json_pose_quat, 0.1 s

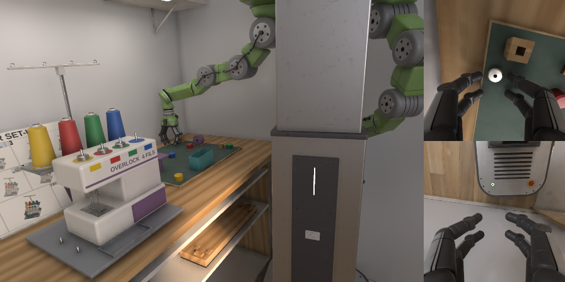R 229 -117 649, 0 0 -100, 0 100 0, 40, tips 18 -28 146, 18 28 147, -18 28 147, -18 -28 147. L 197 765 827, -3 0 -100, 1 -100 0, 41, tips 18 28 147, 18 -28 147, -18 -28 146, -18 27 147. Base. Camera -1048 -49 1236, 87 40 -27, 40 -91 -7
{"right": {"position": [0.229, -0.117, 0.649], "rotation": [0.000, 0.000, 1.000, -0.001], "gripper": 0.040, "thumb": [0.018, -0.028, 0.146], "index": [0.018, 0.028, 0.147], "middle": [-0.018, 0.028, 0.147], "ring": [-0.018, -0.028, 0.147]}, "left": {"position": [0.197, 0.765, 0.827], "rotation": [0.001, -1.000, -0.003, 0.015], "gripper": 0.041, "thumb": [0.018, 0.028, 0.147], "index": [0.018, -0.028, 0.147], "middle": [-0.018, -0.028, 0.146], "ring": [-0.018, 0.027, 0.147]}, "base": [0.000, 0.000, 0.000]}

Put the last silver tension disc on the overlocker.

{"right": {"position": [0.229, -0.118, 0.649], "rotation": [0.001, 0.000, 1.000, 0.000]}, "left": {"position": [0.196, 0.765, 0.822], "rotation": [0.003, -1.000, -0.003, 0.014], "middle": [-0.018, -0.027, 0.146]}}
